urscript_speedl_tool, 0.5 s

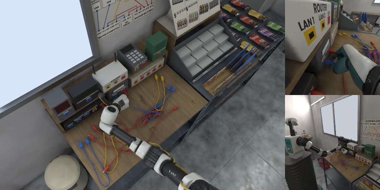R -95 1100 614, -26 82 51, 81 -11 58, 3, tips 16 34 124, 16 59 125, 7 45 63, -10 42 56, -22 42 51. Base. Camera 1967, 4 86 51, 100 -5 0

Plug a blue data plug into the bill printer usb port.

speedl(in_tool([0.005, 0.000, 0.003, 0.00, 0.00, 0.00]), a=5)
rq_move(254)
set_thumb([0.000, 0.000, 0.000])
set_index([0.000, 0.000, 0.000])
set_middle([0.000, 0.000, 0.000])
set_ring([0.000, 0.000, 0.000])
set_little([0.000, 0.000, 0.000])
set_base([0.000, 0.000, 0.000])
